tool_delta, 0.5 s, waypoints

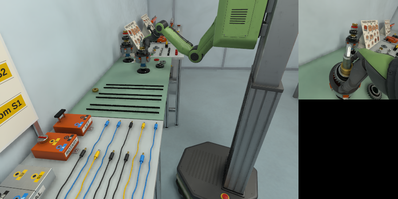R -60 349 1276, -42 89 -17, -36 1 93, 58, tips 16 -3 125, 14 97 126, 7 45 63, -11 43 56. Base. Camera 1303, -2 51 86, 100 4 0

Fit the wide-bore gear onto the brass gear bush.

R500500501500500500506t499494500i501505499m500498509r501497510 B500500500
